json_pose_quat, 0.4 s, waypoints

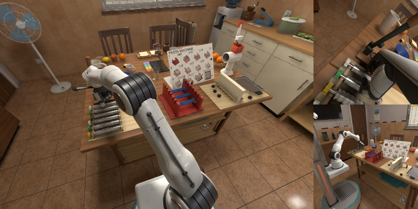R 720 293 23, -24 0 -97, 97 2 -24, 11, tips 24 43 154, 25 90 157, 9 62 106, -14 57 94, -30 56 84. Base. Head -18 46. Camera 19 133 675, 66 -21 -72, -30 -95 0
{"arm": {"position": [0.720, 0.293, 0.023], "rotation": [0.086, -0.695, -0.709, 0.085], "gripper": 0.011, "thumb": [0.024, 0.043, 0.154], "index": [0.025, 0.090, 0.157], "middle": [0.009, 0.062, 0.106], "ring": [-0.014, 0.057, 0.094], "little": [-0.030, 0.056, 0.084]}, "base": [0.000, 0.000, 0.000], "head": [-0.308, 0.800]}

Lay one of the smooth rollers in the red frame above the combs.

{"arm": {"position": [0.719, 0.293, 0.020], "rotation": [0.095, -0.694, -0.707, 0.095], "gripper": 0.012, "thumb": [0.024, 0.042, 0.155], "index": [0.025, 0.089, 0.157], "little": [-0.030, 0.055, 0.084]}, "head": [-0.306, 0.801]}
